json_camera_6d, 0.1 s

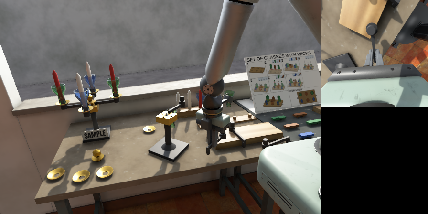R 192 130 748, 12 89 43, 67 25 -70, 7. Base. Camera 488, -7 -91 -40
{"arm": {"position": [0.192, 0.130, 0.748], "rotation": [0.736, -0.376, 0.563, 0.665, 0.248, -0.704], "gripper": 0.007}, "base": [0.000, 0.000, 0.000]}

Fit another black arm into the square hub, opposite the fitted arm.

{"arm": {"position": [0.186, 0.090, 0.731], "rotation": [0.631, -0.416, 0.655, 0.767, 0.204, -0.609], "gripper": 0.000}, "base": [0.000, 0.000, 0.000]}
